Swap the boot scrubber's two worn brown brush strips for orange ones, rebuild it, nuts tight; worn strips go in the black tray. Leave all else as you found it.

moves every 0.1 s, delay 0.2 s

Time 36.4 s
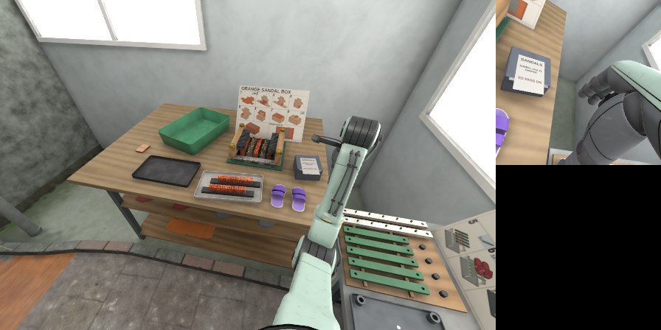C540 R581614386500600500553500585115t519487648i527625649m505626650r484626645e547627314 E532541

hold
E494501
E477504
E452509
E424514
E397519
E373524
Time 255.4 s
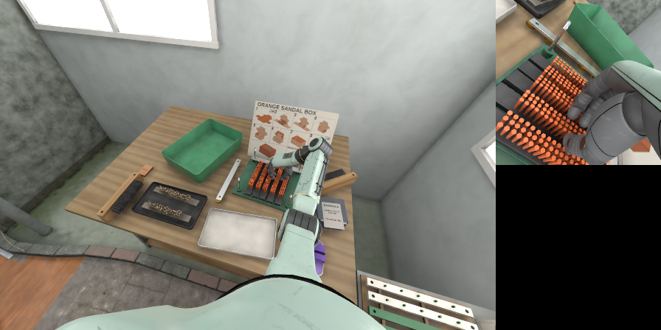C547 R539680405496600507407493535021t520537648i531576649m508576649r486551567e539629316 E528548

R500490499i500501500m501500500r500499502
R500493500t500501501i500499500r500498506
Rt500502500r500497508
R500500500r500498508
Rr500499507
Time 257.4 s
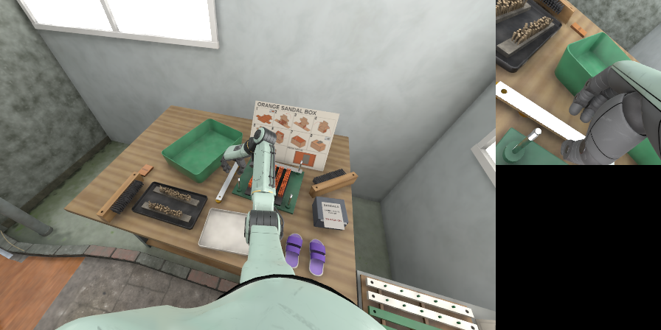C547 R484675410496600502406496533038t519528649i531584649m508585650r486548579e513632318 E528548

R500513500
hold
hold
R501508500
R501516500
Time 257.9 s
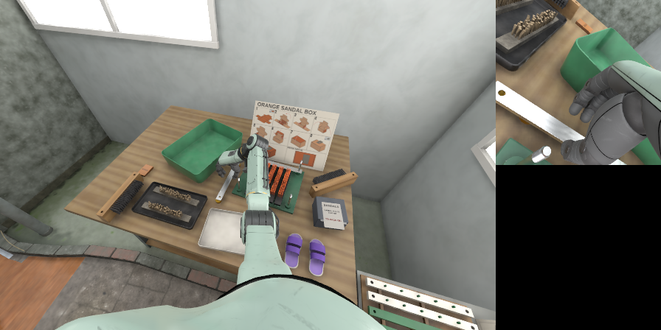C547 R479684410495600502405495532038t519528649i531584649m508585650r486548579e511632318 E528548

R501517500
R501514500
R500508500
hold
hold
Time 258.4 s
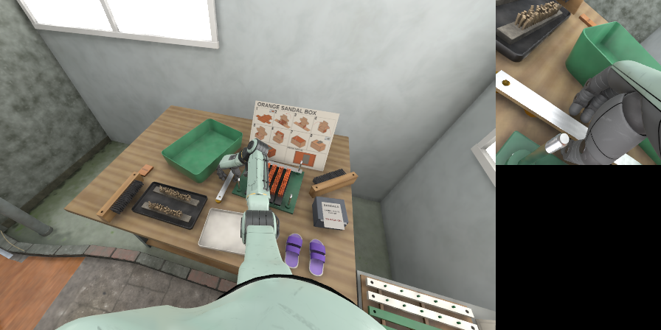C547 R479691410495600502405495532038t519528649i531584649m508585650r486548579e511632318 E528548

hold
Rt500502500m500499500
Rt500505500i500496500m500495500
Rt500505500i500493500m500492500
Rt500504500i500491500m500495500
Rt500504500i500496500m500495500
Ri500496500m500496500
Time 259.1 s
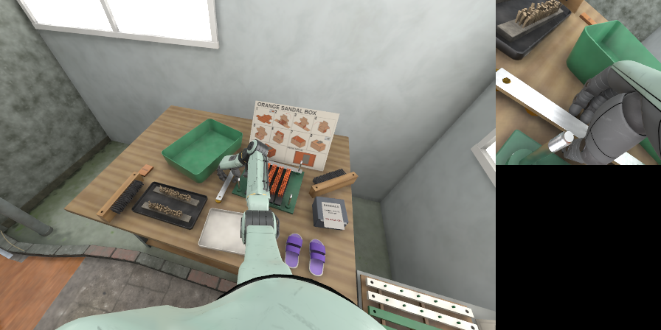C547 R479691410495600502405495532030t519532649i531581650m508581650r486548579e511632318 E528548

Rt500501500i500502500
Rt501514496i498493498m500494497r500500499
Rt503530489i497485495m499487494r500500497
Rt505539483i497480493m499483491r500500496
Rt504536485i498482494
Rt504536485i498481493m499482492r500500497
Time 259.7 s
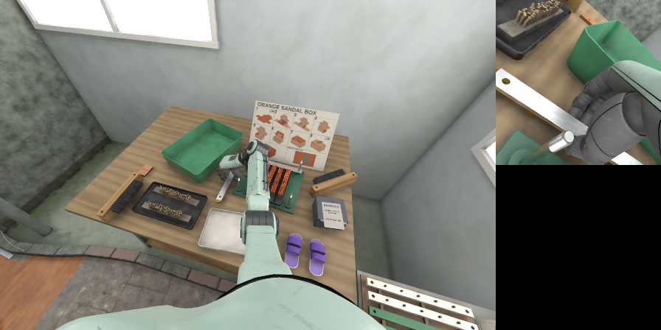C547 R479691410495600502405495532021t520536648i530576649m508576649r486548578e511632318 E528548

Rt504535486i498481494r500500497
Rt503532487i497482494m499484493r500500497
Rt503529489i498484495m499486494r500501497
R500498500t502524492i498487496m500488495r500501497
R500494500t502522493i499488497m500489496r500501497
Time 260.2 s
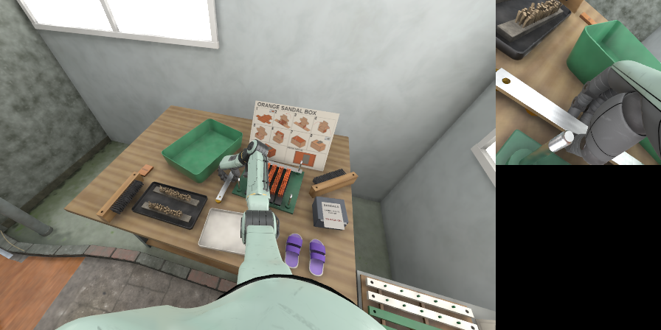C547 R479691410495600502405495532020t520537648i531575650m508576649r486548573e511632318 E528548

R500490500t502520494i498489497m500490496r500501497
R500488500t502519494i498490497m499491496
R500489500t502517495i498491497m499492497r500501498
R500493500t502516495i499492497r500502499
Rt502519495i499491497m499491497
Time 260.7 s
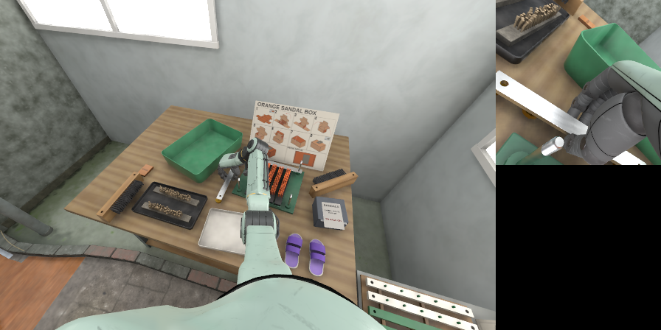C547 R479688410495600502405495532021t519536648i531575650m508576649r486550569e511632318 E528548

Rt502521494i499490497m499490496
Rt502524492i498488496m500488495
R501497499m500489495
R501489499t502523492
R500480500t502522493
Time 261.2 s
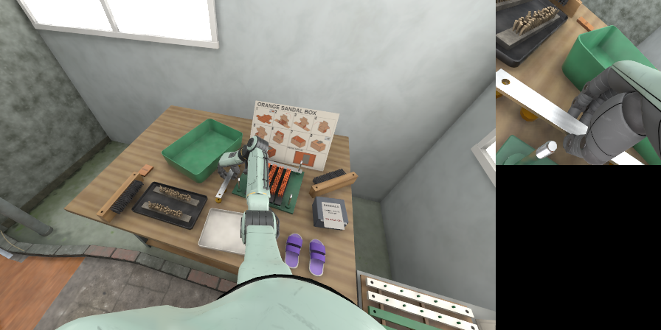C547 R479686410495600502405495532021t519536648i531575650m508576650r486552568e511632318 E528548

R500470500
R501462499500502500500
R505459497499506500500
R509461493499510500500
R515469489500517500500
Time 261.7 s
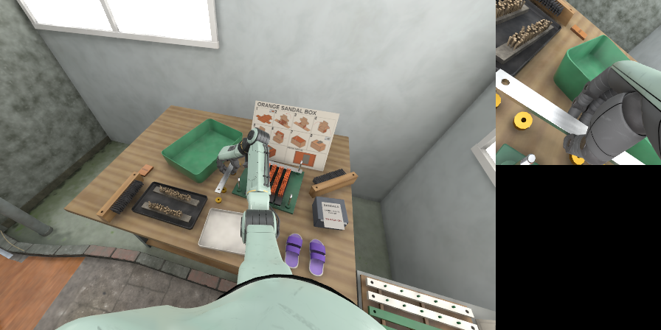C547 R480671410495600502406495534020t519536648i530575650m508576649r486552568e511632318 E528548

R519476487500523500500
R523484484499527500500
R526492481499532500500
R529498479499535500500
R531500478499537499500
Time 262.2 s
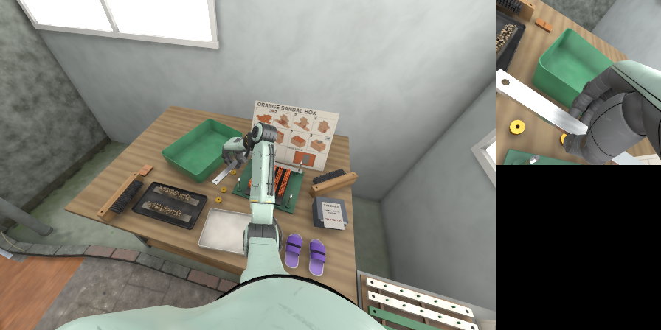C547 R490657403496600504428495569020t519536648i530575649m508576649r486552568e513643306 E528548

R532500478499538499500
R532501478499538499500
R532501479499538499500
R531501479499538498500
R527503481499533498500
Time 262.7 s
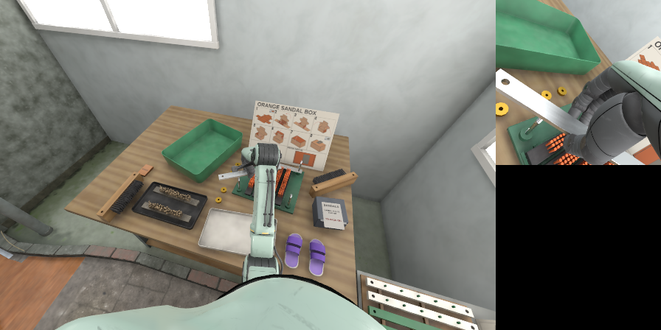C547 R505657392498600504484496599020t519536648i530575649m508576649r486552568e512652291 E528548

R520508486499524499500
R512512492499515499500
R505515497
R501513500499501499500
hold
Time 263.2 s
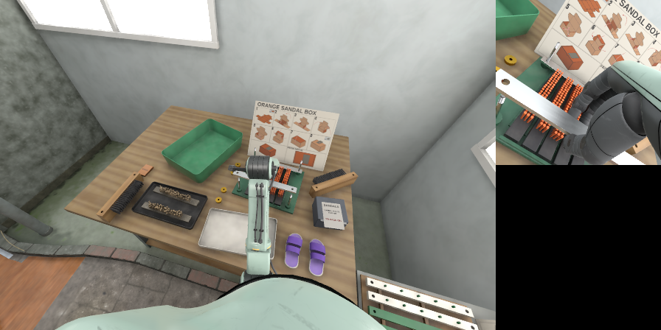C547 R518660383501600504537496593020t519536648i530575649m508576649r486552568e510655283 E528548

R500501500
hold
R500500500
R500502500
R500505501499499500500
R500506501
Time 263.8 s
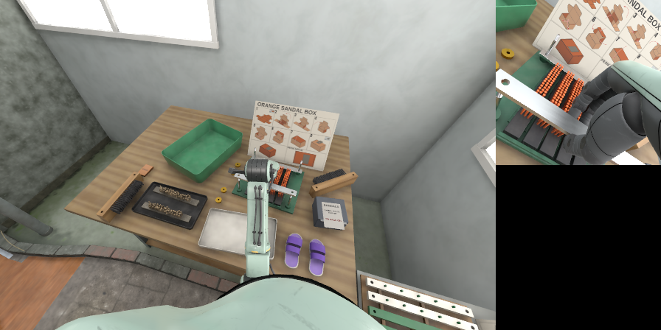C547 R519663383502600503538497593020t519536648i530575649m508576649r486552568e510656281 E528548

R500504501
R500503500
R500502500
R500502500
hold
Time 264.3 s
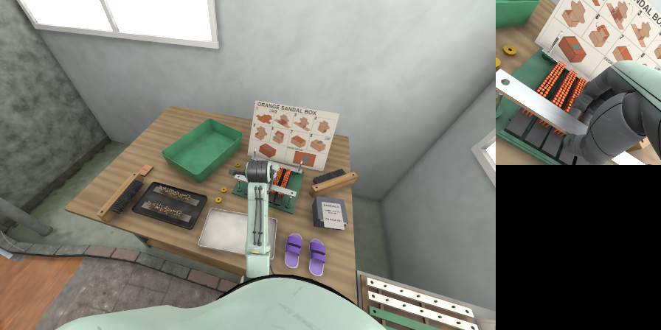C547 R519666384502600502537498593020t519536648i530575649m508576649r486552568e510656280 E528548

R500501499
R500502499
R500502500
R500501501
Ri499489497m499490496
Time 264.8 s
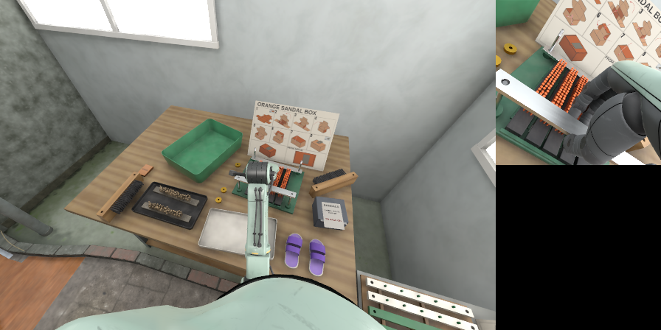C547 R519668383502600502537498593020t519536648i530575649m508576649r486552568e510656280 E528548

hold
hold
R500504499500500501500
R500509500
R500511500t502521493
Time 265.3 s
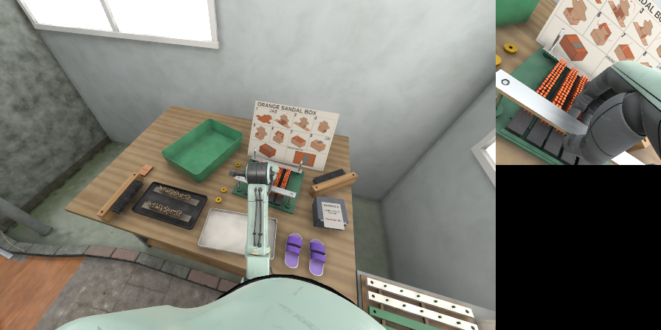C547 R519668384502600502537498593020t519536648i531575650m508576649r486552568e510656280 E528548

R500509499
R500505499t502520494i499490497m500491496
hold
hold
hold
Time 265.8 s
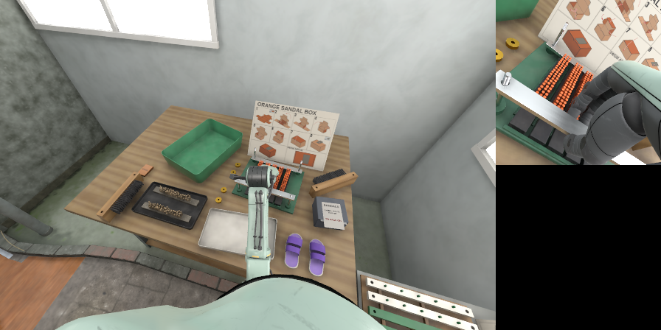C547 R519673384501600502537498593021t519536648i531575650m508576649r486552568e510657277 E528548

R500505500t501519494
R500510500i498491497
R500512500m499491497
R500510500
R500506500t502520494i499490497
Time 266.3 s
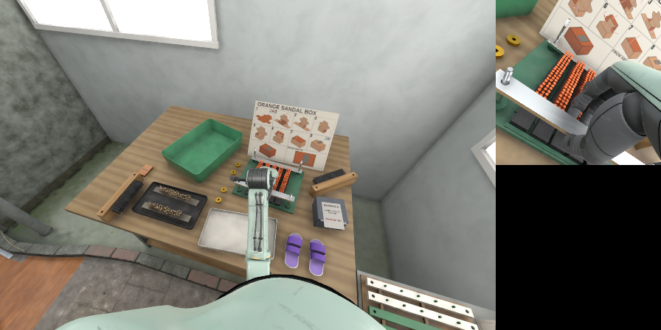C547 R519676384501600502537498593021t519536648i531575650m508576649r486552568e510658276 E528548

hold
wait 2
Rm501511500
Rm502513501
Rm502518505
Rm502519503
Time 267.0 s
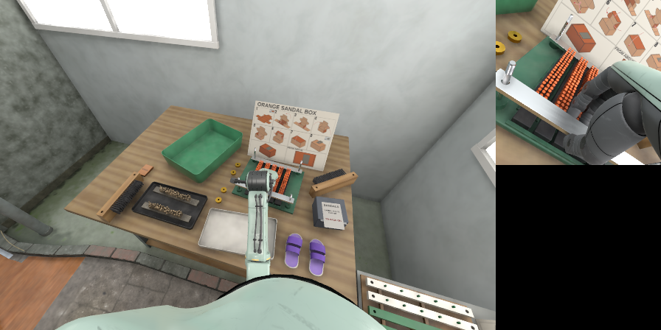C547 R519678384501600502537498593021t520536648i531576650m508577650r486552568e510658275 E528548

Rt501518494i498488496m502519502
Rm503519501
Rm503519500
Rm503519499
Rm502519498
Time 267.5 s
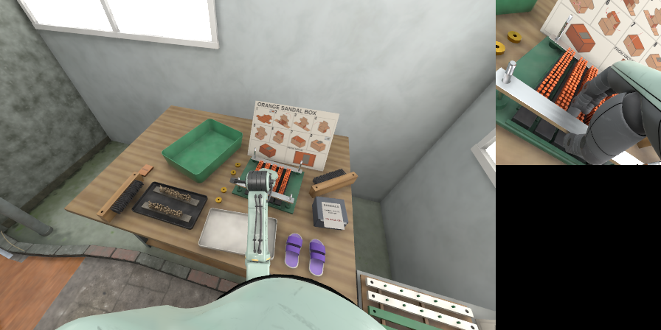C547 R519678384501600502537498593035t520537648i532577650m512607653r486552568e510658275 E528548

Rm501520496
Rm500519495
hold
R500500501
R500506501
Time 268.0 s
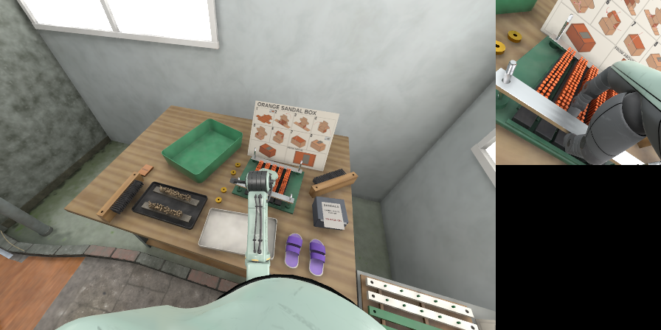C547 R519678383501600502537498593049t520537648i532577650m514635650r486552568e510658275 E528548

R501513500
R501516500501499499500
R500517500m501518491
R500519501m501518491
R500519501m501518490
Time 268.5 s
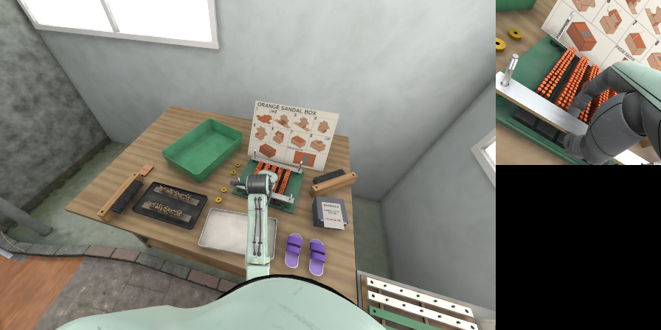C547 R519681384502600504537495593054t520537648i532576650m514644646r486552568e510659273 E528548

R500513501m501517488
Rm500516487
R500508501m500515486
hold
Rt501514496i499491497m500499503
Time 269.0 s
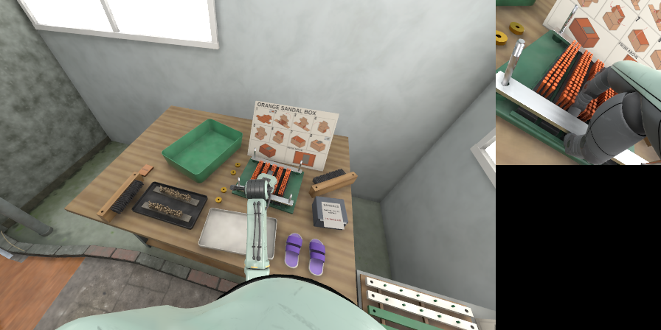C547 R519685384502600505537494593069t520537648i531576650m516673629r486552568e510659271 E528548

Rt500505499i500497499m500496505
R499504501t500499500i500501500m500495505
R499503501
R499501501t500500499
R500494501t500500499i500502500
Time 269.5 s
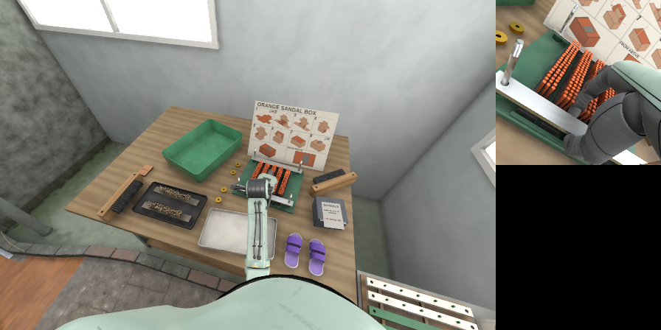C547 R519685384501600504537496593072t519535648i531577649m516676626r486552568e510659271 E528548

R500485501t500494500i500506500m497486510r500499503
R500476501t500493501i500507501m497484512r500498504
R500472500t500494501i500507500
R500476500t500496500i500504500m498489506r500499503
R500484500t500493500i500505500m497480509r500499505
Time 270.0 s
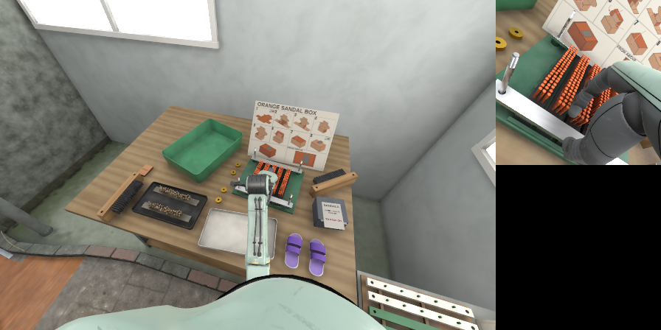C547 R519678384501600503537497593075t519529648i531583650m513663636r486550571e510658275 E528548

R500493500t500490500i500507500m497474510r500499506
Rt500491500i500509500m497475508r500499506
Ri500507500m498482504
Rt500497500m499488502
Ri500502500m499492501r500500501
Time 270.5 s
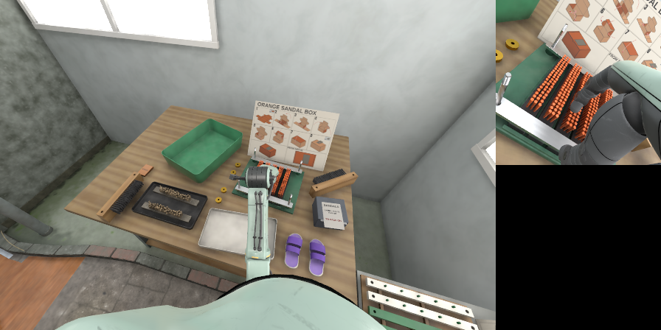C547 R519672383501600503537497593074t519520648i531591650m510635648r486549577e510657277 E528548

Rt500494500i500507500m500500501
R501493500t500487500i500513500m500502500
R504483501500499500500t500485500i500514500
R517481504500496499500
R535487509499491499500
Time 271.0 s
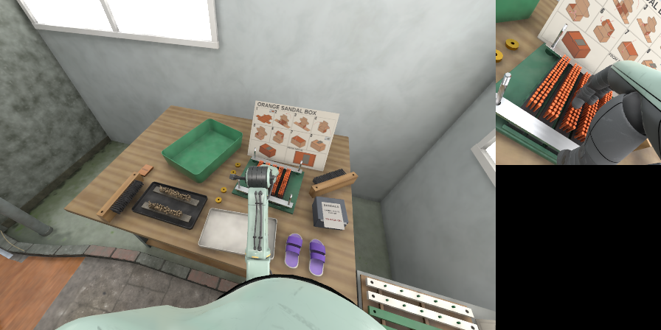C547 R519670384502600503536497593086t519509648i531604650m508625650r486549579e510657279 E528548

R550493512499488499500
R558497514499486498500
R559499514500485498500
R559500514500485498500
R559500514500486497500
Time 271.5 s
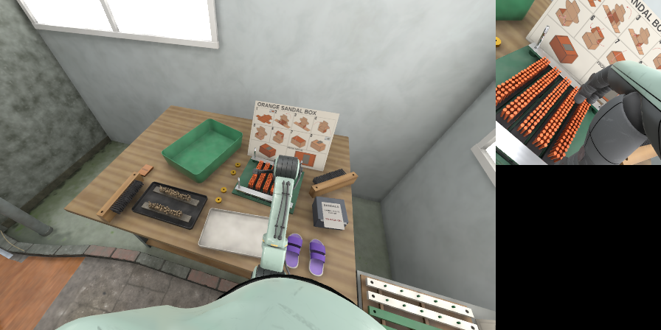C547 R539665389503600502519498598097t519502648i531610650m508626650r486549579e519653286 E528548

R559500514500486497500
R558500514500486498500
R557500514500486498500
R554500513500487498500
R548499511500488498500m500499500
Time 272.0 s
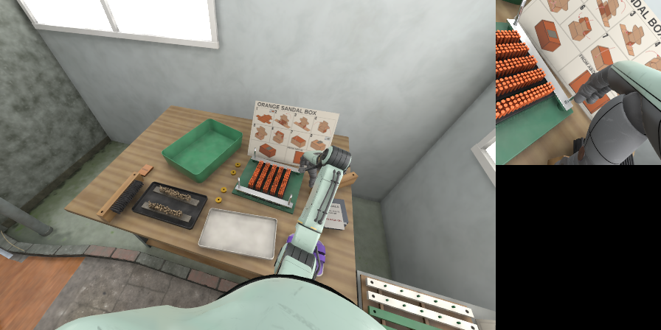C547 R575665398507600502488499599097t519502648i531610650m508626650r486549579e543640300 E528548

R543500510500489497500m500498500
R537507509501491498500m500497500
R532516508501492498500m500497500
R522522506500494498500m500497500
R509523503m500497500
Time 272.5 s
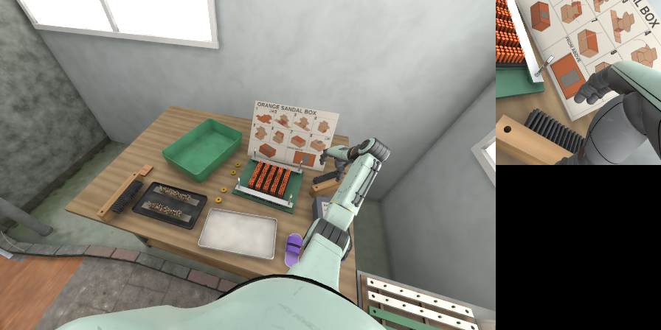C547 R598666403509600503468500595097t519501648i531610650m508624650r486549579e557627308 E528548

R501518501m500497500
R499508500m500497500
Rm500497500
Rm500497500
Rm500497500
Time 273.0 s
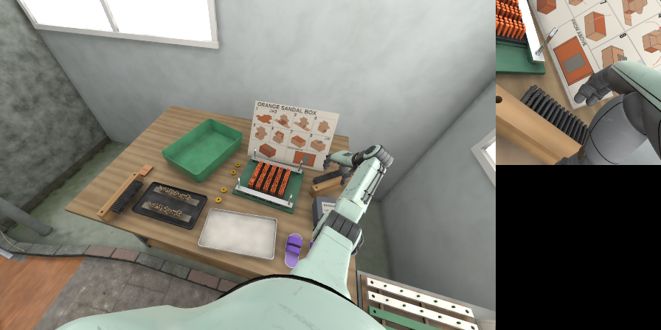C547 R605675405510599504463500593095t519501648i531610650m508620650r486549579e561621310 E528548

R499504500m500497500
R499511500m500497500
R499517500500500501500m500497500
R500519500m500497500
R500517500
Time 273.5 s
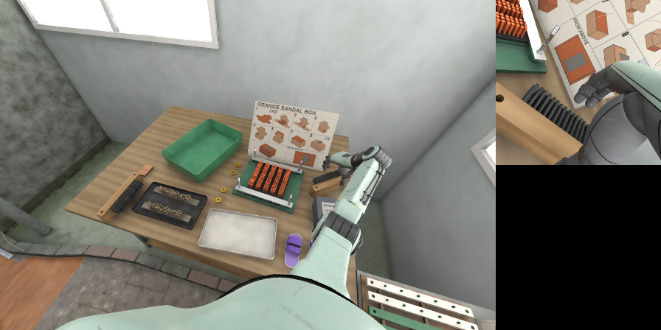C547 R604677405510599504463500593092t519501648i531610650m508615650r486549579e561622310 E528548

R500514500m500497500
R500510500
hold
hold
hold
